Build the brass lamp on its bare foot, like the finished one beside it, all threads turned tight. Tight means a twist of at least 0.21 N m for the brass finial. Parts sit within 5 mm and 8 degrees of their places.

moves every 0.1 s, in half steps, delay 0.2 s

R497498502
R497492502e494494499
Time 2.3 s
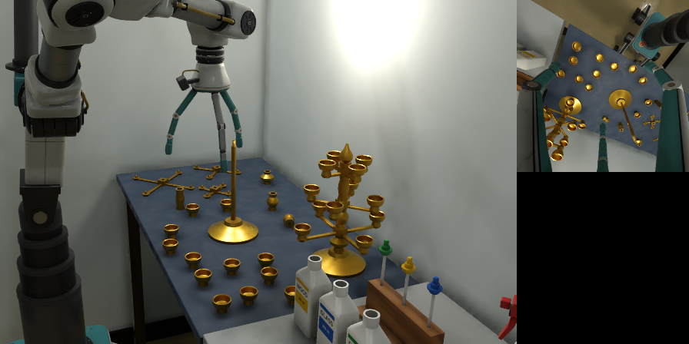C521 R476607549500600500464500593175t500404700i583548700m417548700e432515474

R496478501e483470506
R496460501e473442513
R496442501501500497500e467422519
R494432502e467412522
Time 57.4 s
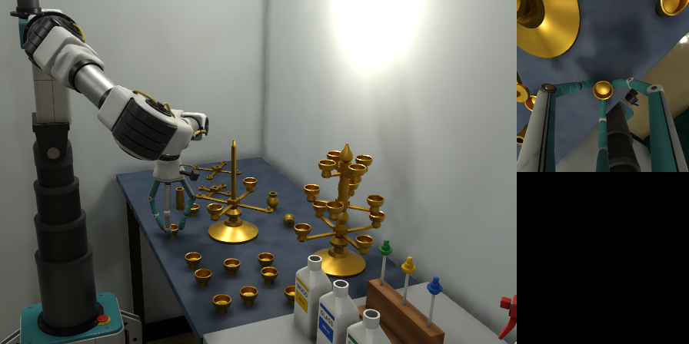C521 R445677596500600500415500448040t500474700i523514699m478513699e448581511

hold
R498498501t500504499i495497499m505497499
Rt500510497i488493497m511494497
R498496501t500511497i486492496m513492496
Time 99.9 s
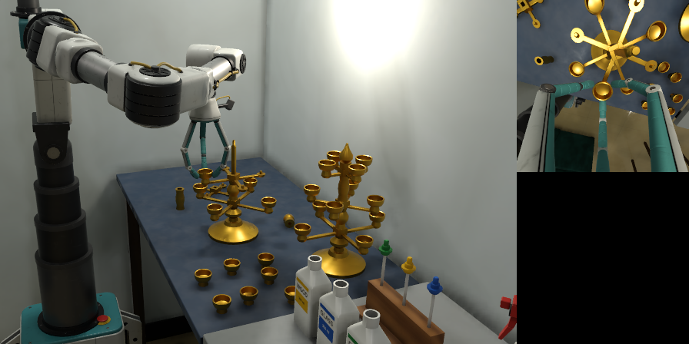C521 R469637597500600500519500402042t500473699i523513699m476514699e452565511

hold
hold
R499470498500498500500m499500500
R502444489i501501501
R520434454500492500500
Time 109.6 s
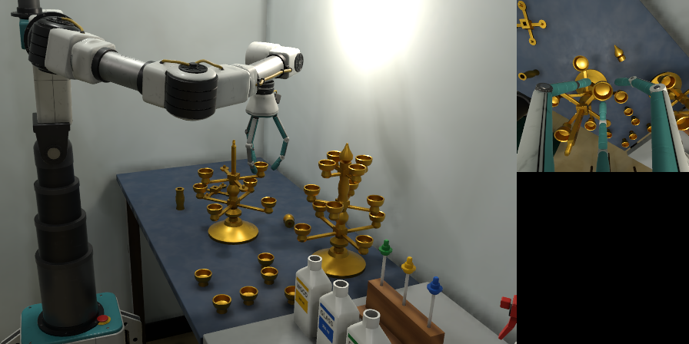C521 R505637611500600500552500415054t500467699i529517699m471517700e467567531

R501404432499460498500
R507426393498446501500
R507462364498436501500
R509512353498432501500
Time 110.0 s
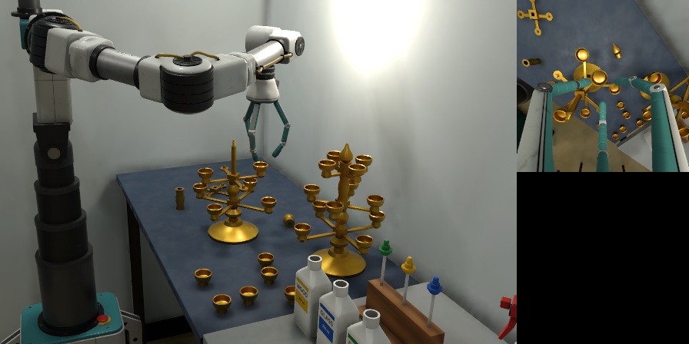C521 R505624605501600500563500422054t500467699i529517699m471517700e466563527

R509554356500432500500
R507590369500430500500
R507614383500430500500
R507630400499430498500
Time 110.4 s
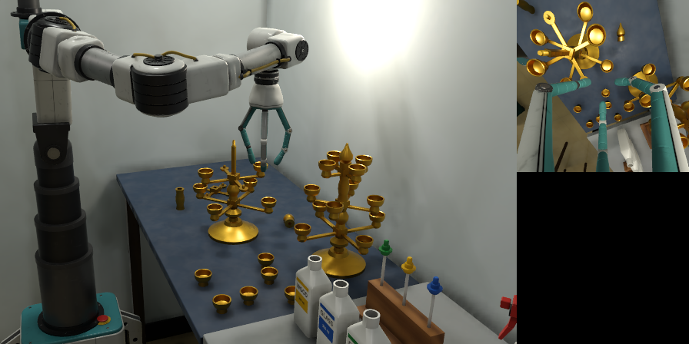C521 R507627583500600500586500449054t500467699i529517699m471517700e455561513

R504642414499430498500
R502648427499430498500
R503648438499434498500
R501630454499442498500
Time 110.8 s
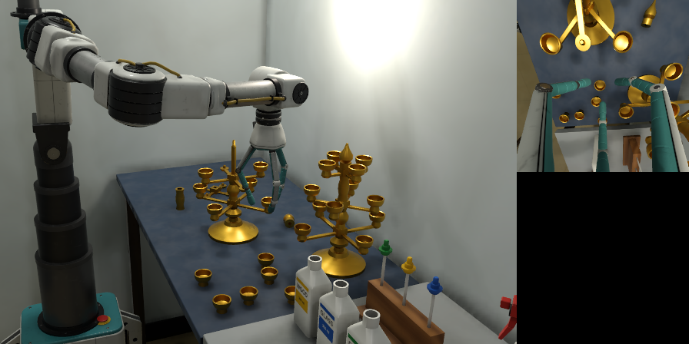C521 R508647567500600500599500485054t500467699i529517699m471517700e446563505

R500604467499454498500
R497566481499470498500
hold
hold
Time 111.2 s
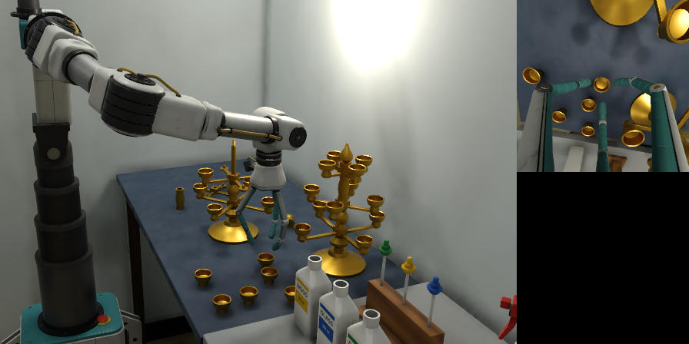C521 R509668559500600500599500515054t500467699i529517699m471517700e444567504

hold
hold
hold
R499522503
R499542503t500502500i498499500m503499500e509512511
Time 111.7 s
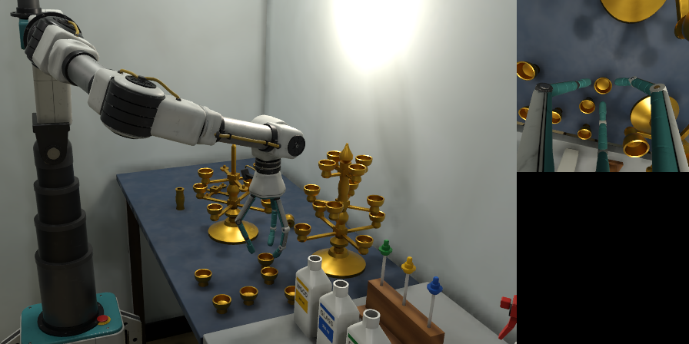C521 R509671558500600500598500520054t500467699i529517699m471517700e444568504

R499544503t500505500i496497500m505498500e509512511
R498528501500500500500m505498500e508506509
Rt500505500i496498500m505497500
Rt500504500i496498500
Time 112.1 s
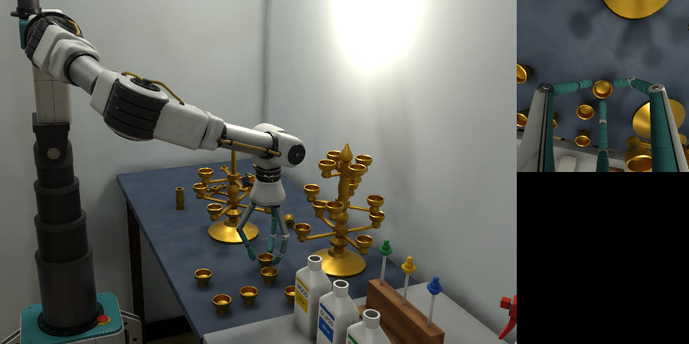C521 R509676559500600500598500520047t500470699i526515699m474515700e445570505

Ri495497499m505497499
Ri499499500m502499500
Rt500501500i499499500m502499500
Rt500506498i493496498m507496498
hold
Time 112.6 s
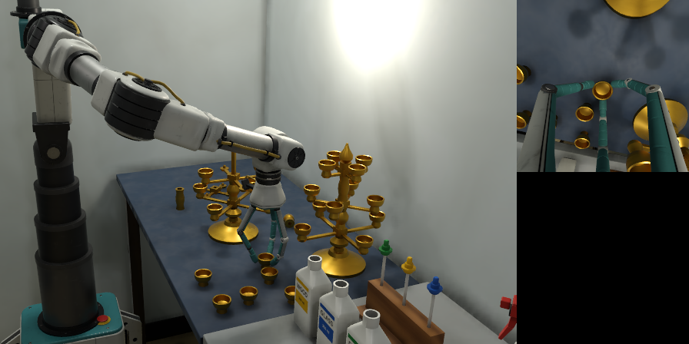C521 R509677558500600500598500520037t500475699i522512699m479512699e446570506

R498494501t500504499
R497478502t500505499i493496498m507496498
R497456502t500506499i491495498m508495498
R498438501
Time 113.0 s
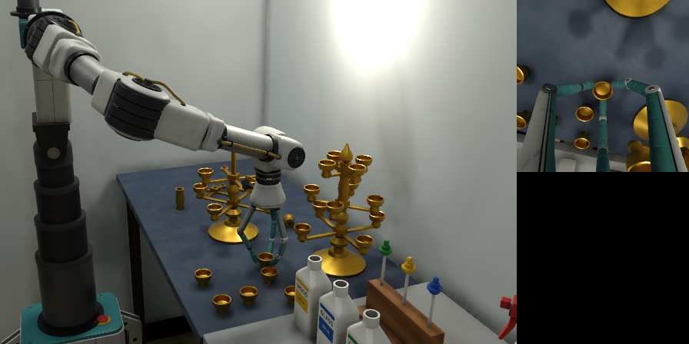C521 R509677559500600500598500520034t500476699i520512699m481511699e446570506

R498430501m509495497
R497446499t500508498i490494497m510494497
Rt500509498i489493496m512493496
R497484502i488493496
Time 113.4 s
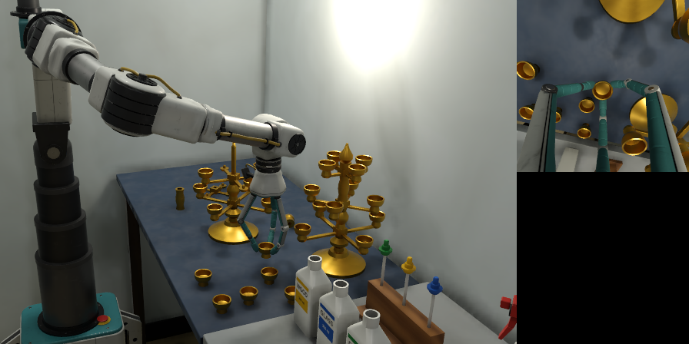C521 R509669559500600500598500520033t500477699i520511699m481511699e444567504

hold
hold
hold
R494466506500502500500
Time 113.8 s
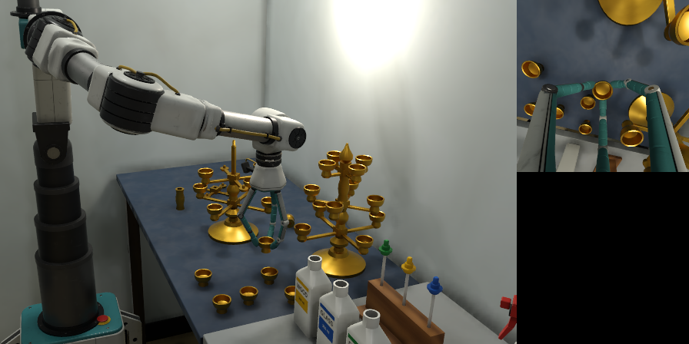C521 R509666559500600500598500520032t500477699i520511699m481511699e444566503

R492434513
R486394526500504500500
R476370540500506500500
R467362560500508500500
R457366576
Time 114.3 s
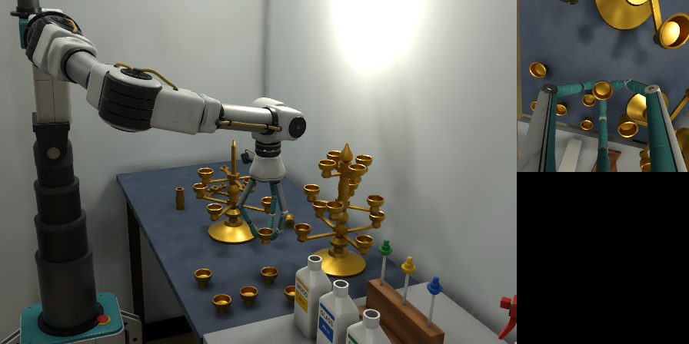C521 R508659560500600500598500519032t500477699i520511699m481511699e443564502

R445386595498506501500
R439408607498506501500
R440440601499506503500
R450464585
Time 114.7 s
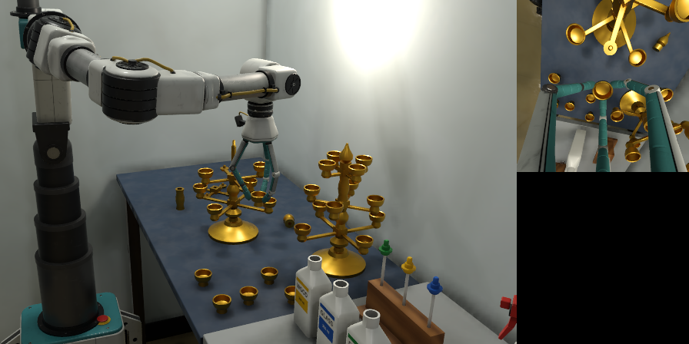C521 R503638571500600500599499515032t500477699i520511699m481511699e445561503

R467482555501504502500e521496517
R481492529e509494506
Re500498500
hold
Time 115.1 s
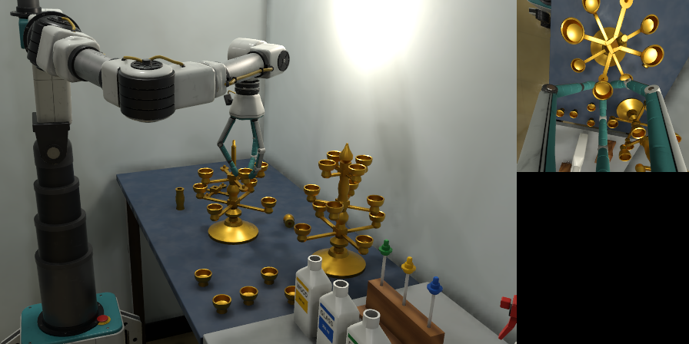C521 R495631585500600500599500513032t500477699i520511699m481511699e450562508

hold
Ri488492496
hold
hold
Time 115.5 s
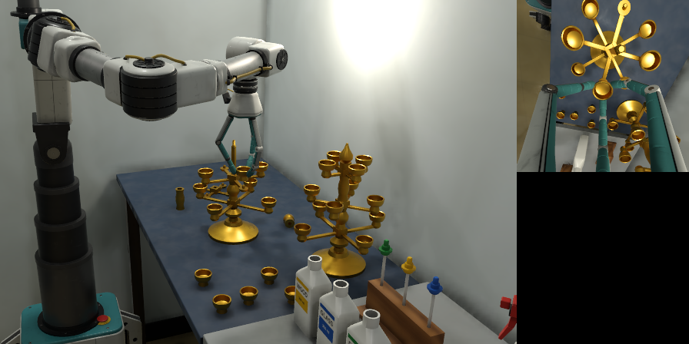C521 R494631586499600500599501512032t500477699i520511699m481511699e451561509

R497510502
R497522502499500498500
R497532502
R497532502t500507498i491494497m509495497
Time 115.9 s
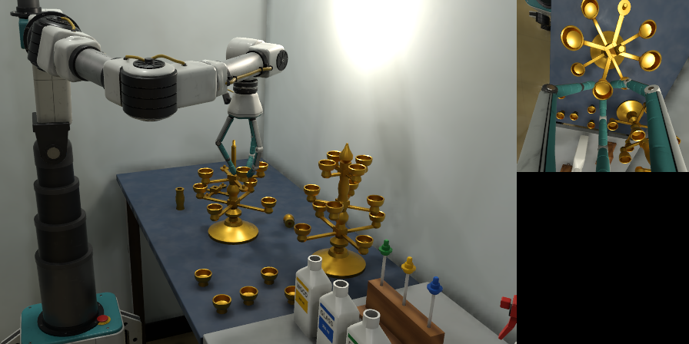C521 R494631586499600500599501512032t500477699i520511699m481511699e451562509

R497522502t500502499i497498499m503498499
Rt500499500i501500500m499500500
Rt500499500i501501500m499501500
Rt500498500i502501500m499501500
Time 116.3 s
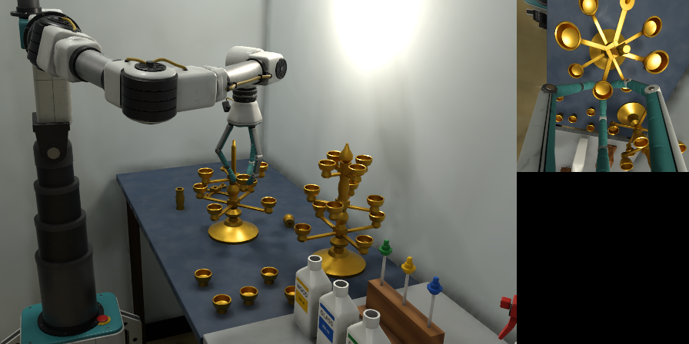C521 R494636586500600500599500512034t500476699i521512699m481511699e451563509

Rt500498500i502501500m498501500
Rt500495500i505503500m494503500
Rt500494500i506504500m493504500
Rt500495500
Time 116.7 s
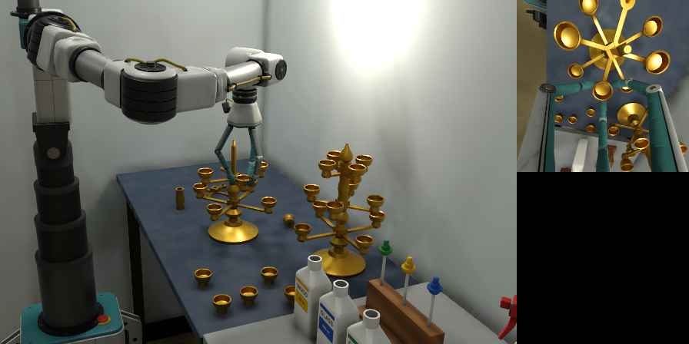C521 R494637586500600500599500512039t500473699i523513699m478513699e451563509

Rm497502500
hold
hold
R498470501t500499500i501500500
R500444493
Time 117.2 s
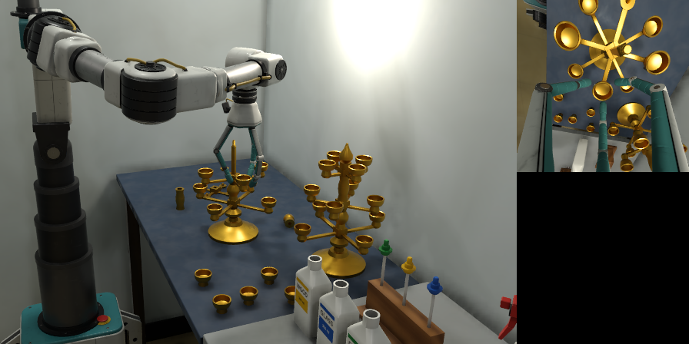C521 R494637586500600500599500512053t500467699i528517699m471517699e451563509

R514434460
R528442422500504500500
R540470390500524500500
R544500373500546500500
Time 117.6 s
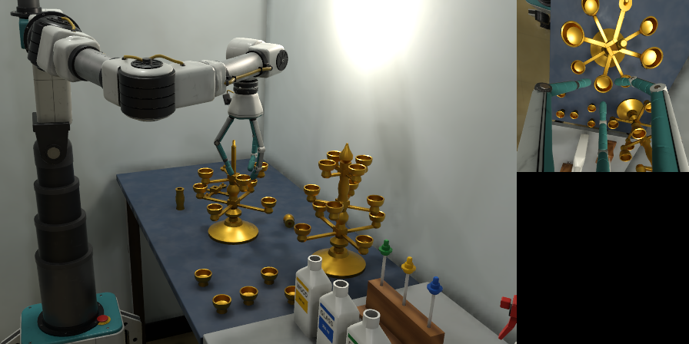C521 R495630583500600500599500512054t500467699i529516699m471517699e450561508

R546530372500568500500
R544550378500582500500
R540570390499590498500
R537586399499594498500
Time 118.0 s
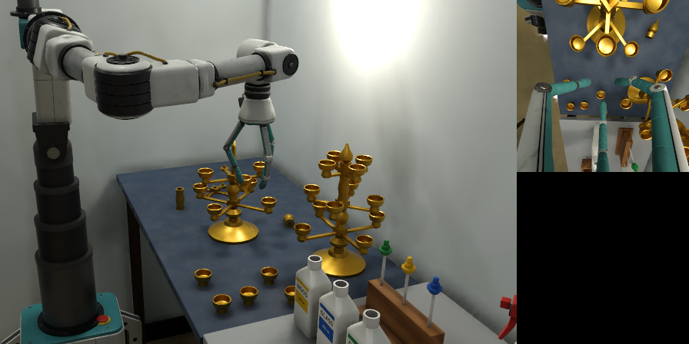C521 R502630564500600500599500487054t500467699i529516699m471517699e442559501

R530602414499594498500
R524614427499594498500
R519626445499582498500
R513632461499568498500
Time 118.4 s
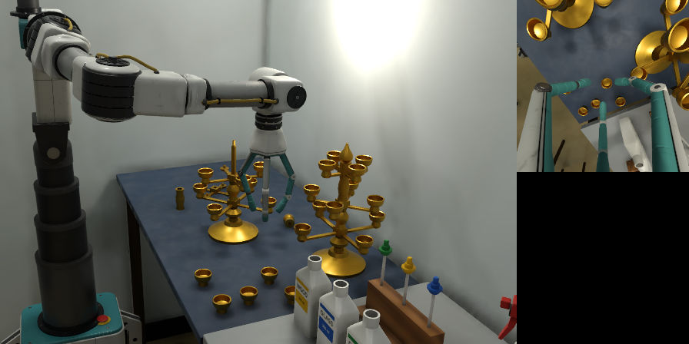C521 R508644549499600500580501440054t500467699i529516699m471517699e437559497

R508620476499544498500e516526513
R503598486499524498500e516522513
R500562493
hold
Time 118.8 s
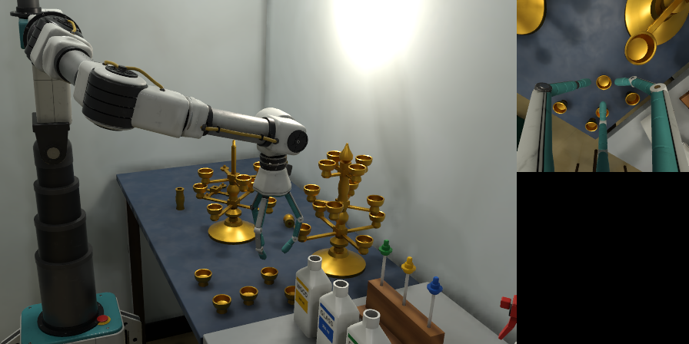C521 R511664542499600500554500416054t500467699i529516699m471517699e438563498

hold
R496502501
hold
R497498502
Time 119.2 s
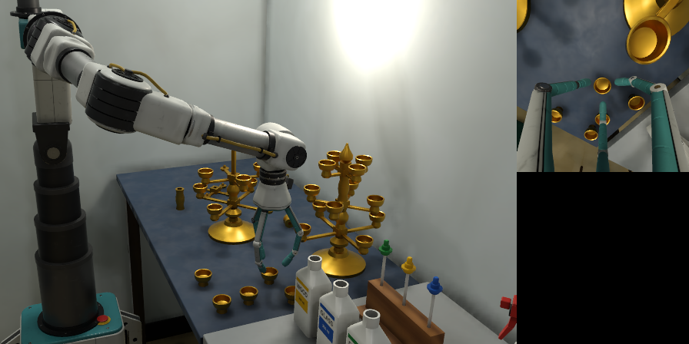C521 R511670541500600500552500415054t500467699i529516699m471517699e439565499

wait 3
R498496504
hold
hold
R498496501
R498496501
hold
hold
R498520501
R497542502500502500500t500501500i498499500m502499500
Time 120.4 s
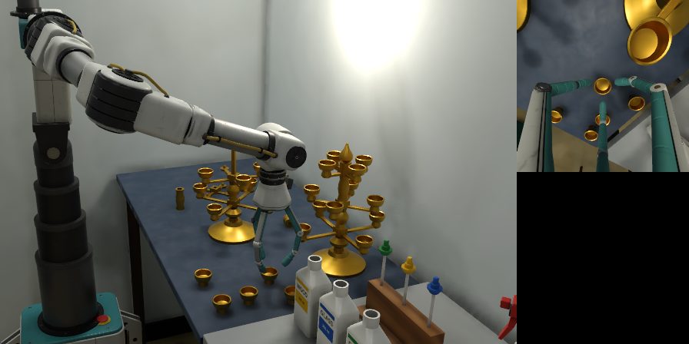C521 R511670542500600500553500415054t500467699i529516699m471517699e439565500

R496544501t500507500i496498500m504498500
R496530501t500509500m504498500
Rt500503500i496498500m504498500
Rt500502500i496498500m504498500
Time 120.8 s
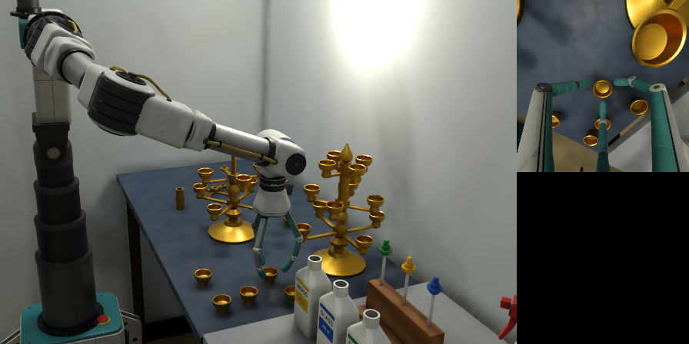C521 R511675542500600500552500415050t500469699i527515699m473516699e440566501

Rm503498500
Rt500502500i497498499m503498499
Rt500507499i492495498m508495498
Rt500511497i487493496m513492496
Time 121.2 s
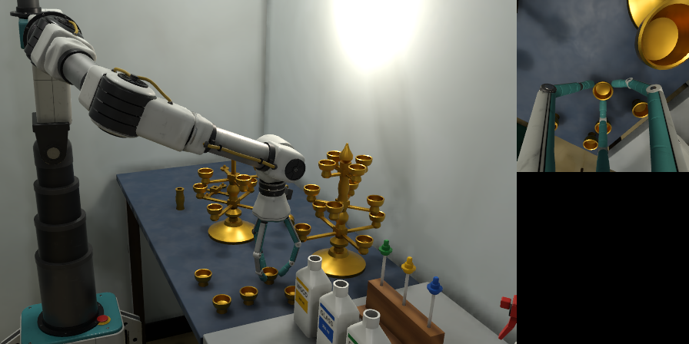C521 R511677541500600500552500414039t500475699i522513699m478513699e440567501

hold
R498494501
R498476501t500508498m512493496
R498456501
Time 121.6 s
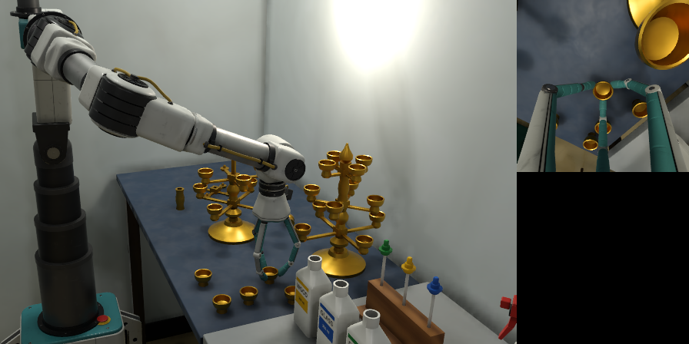C521 R511677541500600500552500414033t500478698i520512698m480512699e440567501

R497436502
R497430502
R497446502
hold
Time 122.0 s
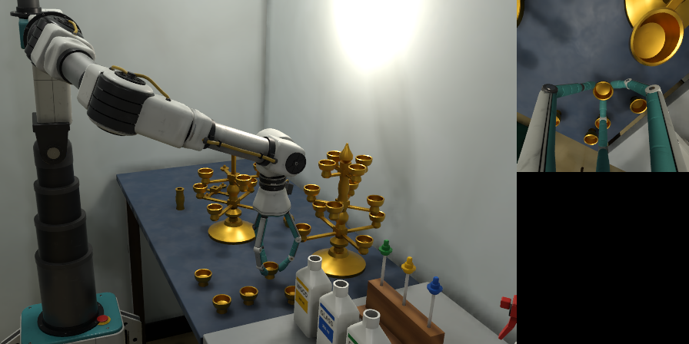C521 R511672541500600500552500414033t500478698i520512698m480512698e439565500

hold
R498492501
hold
hold
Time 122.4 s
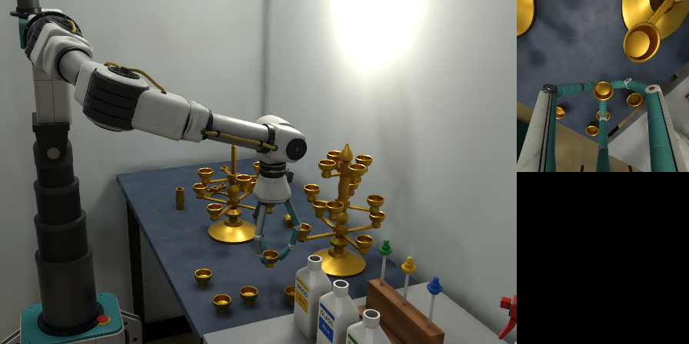C521 R511666542500600500552500414033t500478698i520512698m480512698e438564499

R472476494
R446452490
R415424491
R392404499
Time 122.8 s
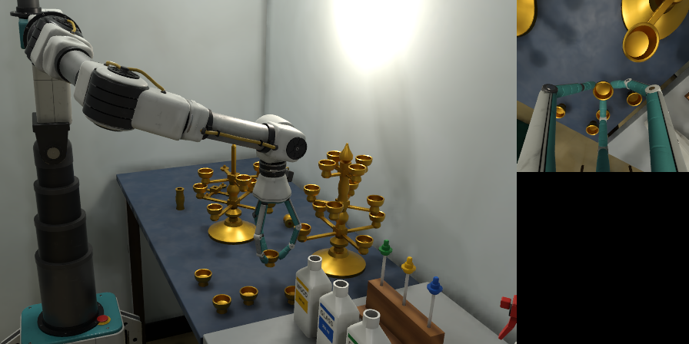C521 R510665541500600500552500414033t500478698i520512698m480512698e437563498

R381394518
R376392538501500502500
R379394560
R386398577
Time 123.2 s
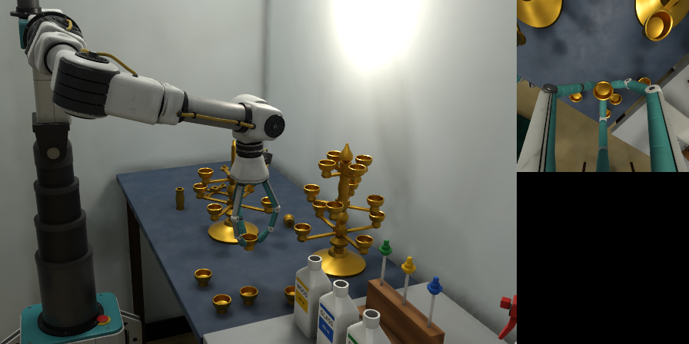C521 R496653541501600500552499414033t500478698i520512698m480512698e425555491

R393406596
R400414611
R411422623501502502500
R423430634
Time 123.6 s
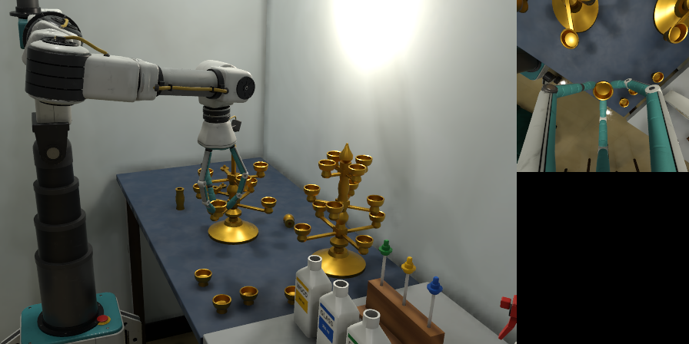C521 R478637552501600500552500414033t500478698i520512698m480512698e417550488

R436440644
R449450653e632542574
R466462661
R483472664498502501500
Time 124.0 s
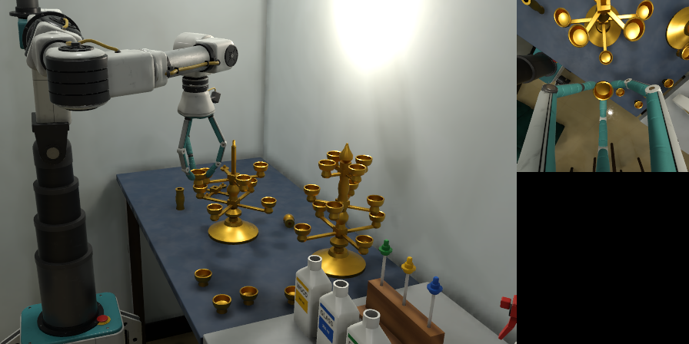C521 R466625572501600500551500414033t500478698i520512698m480512698e428554492

R507488665
R528506661500502500500
R556526648
R573542627
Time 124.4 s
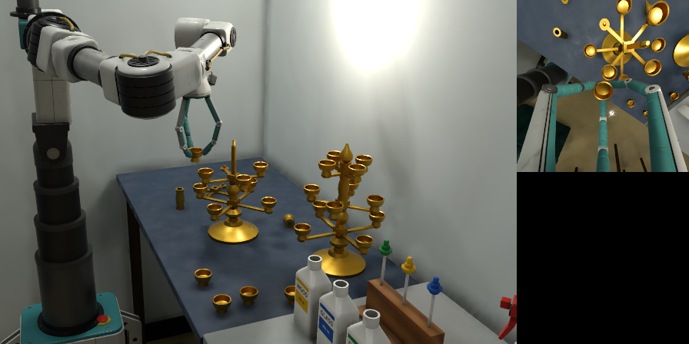C521 R463621597500600500551500414033t500478698i520512698m480512698e453561511

R578546595
R570542564
R547528536t500507498i488494496m513494496
hold
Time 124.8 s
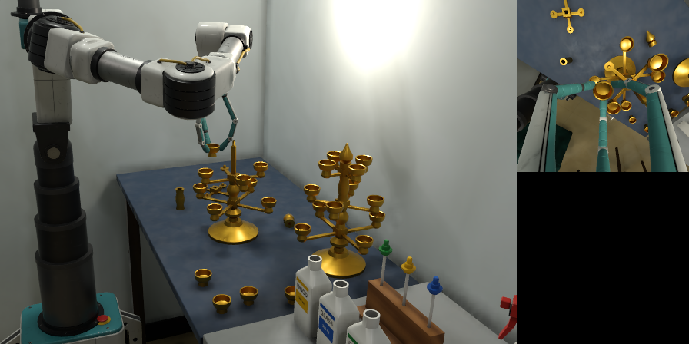C521 R473626618499600500550500413033t500478698i520512698m480512698e468567531

hold
hold
hold
hold
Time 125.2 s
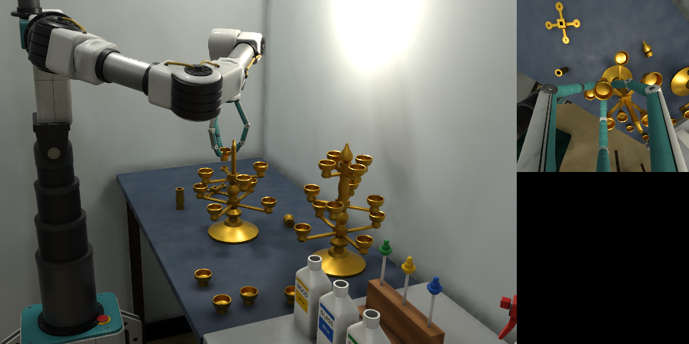C521 R479630622500600500550500413033t500478698i520512698m480513698e470569535

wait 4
R496512501
R497526502
R497534502
R498534501t500505499i491496497m509494497
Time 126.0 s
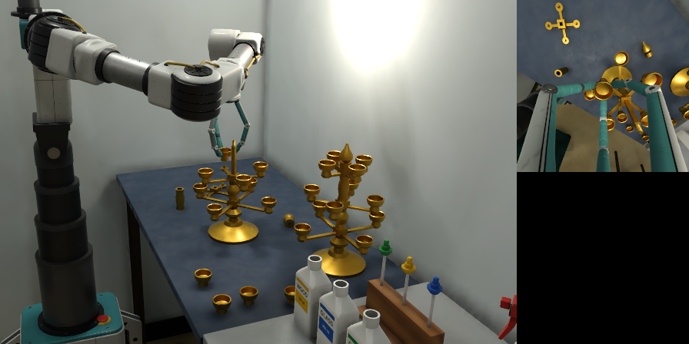C521 R479630622500600500550500413033t500478698i520512698m480513698e470569535

R498522501t500502499i497499499m503498499
Rt500499500i501500500m500501500
Rt500499500i501501500m499501500
Rt500498500i501501500m499501500
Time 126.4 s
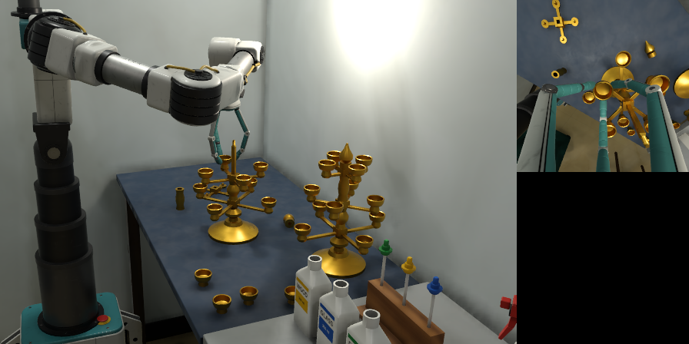C521 R479636622500600500550500413034t500477698i520512698m480513699e469571535

Rt500498500i502501500m498501500
Rt500494500i505503500m495503500
Rt500493501i506503501m494503501
hold
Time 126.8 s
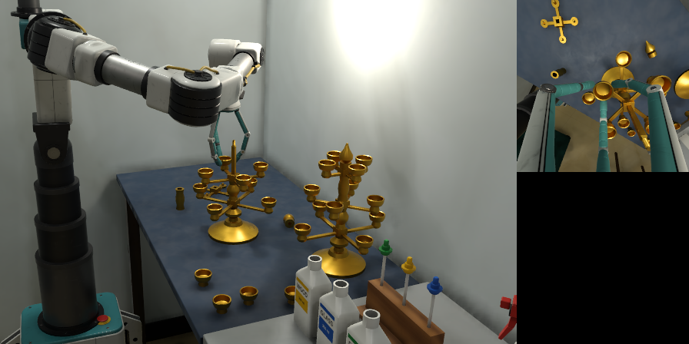C521 R479637622500600500550500413038t500475698i522513698m478514699e469571535

Rt500497501m497500501
Ri501501500
Rm499500500
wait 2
R495470503t500505500i496498500m505497500
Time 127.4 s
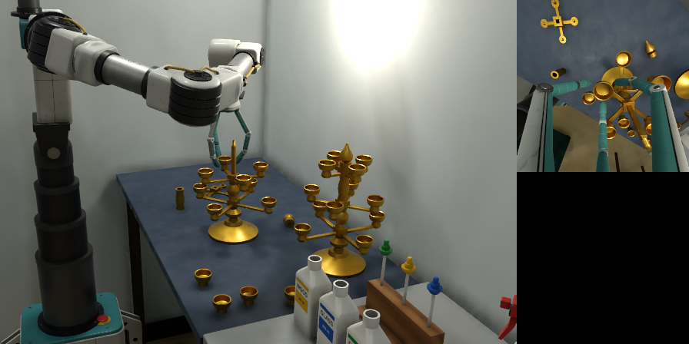C521 R479637622500600500550500413053t500467699i528517699m471517700e469571535

R486446507
R453434526t500504500i496497500
R416446547t500504499i496497499m505497498e523484542
R388486566498498501500t500501500i499499500m501500500
R373528573t500499500m499501500
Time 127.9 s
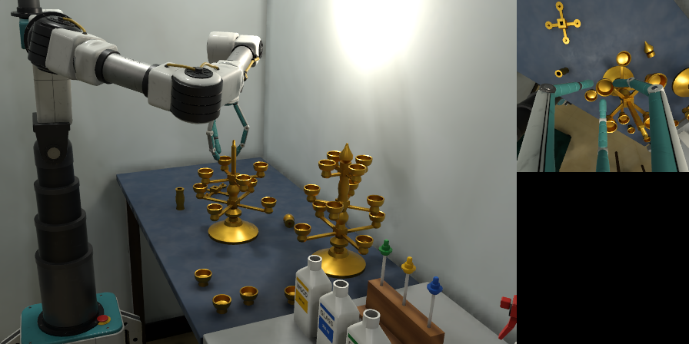C521 R477631624500600501550501413043t500472699i524515699m476514700e470570536

R378574570m498501501
R388604563500498500500
R407628551
R423638543
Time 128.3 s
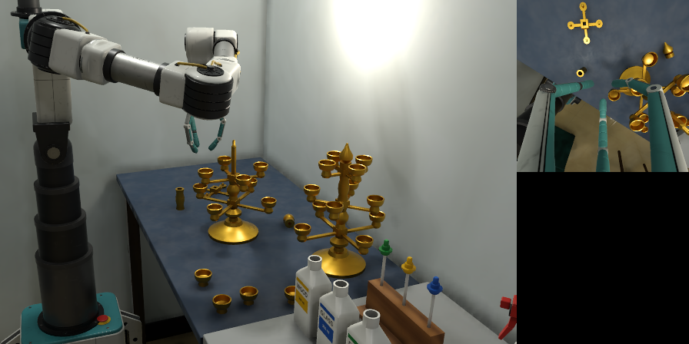C521 R460632634500600500551500414041t500473699i523513699m477514699e475572548

R441626531
R459604522502498499500
R474566512
hold
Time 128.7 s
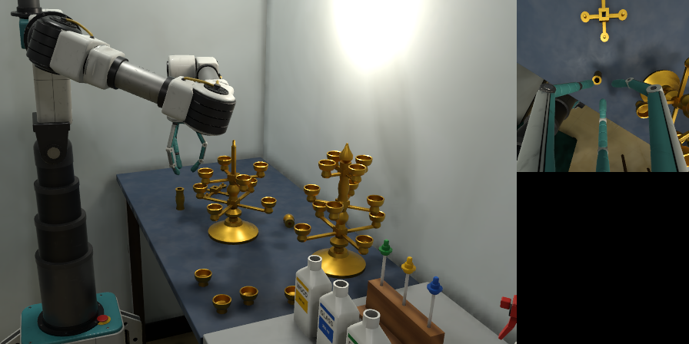C521 R447653642500600499551500414042t500472699i523513699m476514700e474585558

hold
hold
R498500501
hold
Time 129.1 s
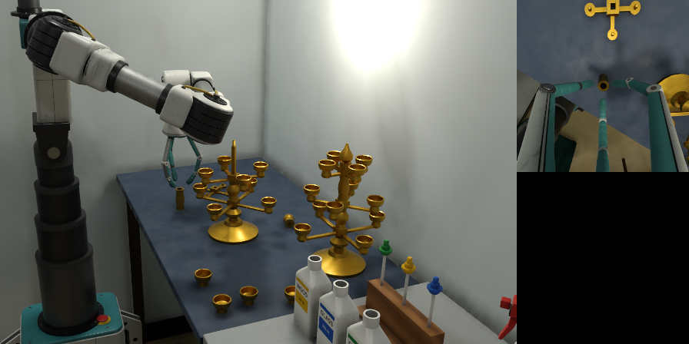C521 R444661643501600500552500415042t500472699i523513699m476514700e472589559

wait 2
R498522501
R499548503
R498568501498500501500
R498572501t500502500i498499500m503498500
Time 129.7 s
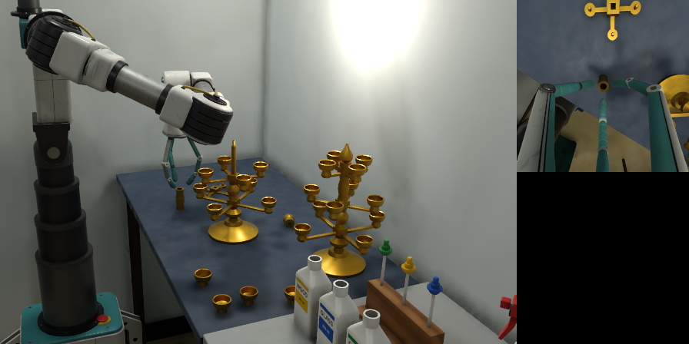C521 R445662643501600500552500415042t500472699i523513699m476514700e472589559

R498554501t500504500i496498500m505497500
R498534501t500504500
R498514501t500504500i496498500m504498500
Rt500504500i497498500
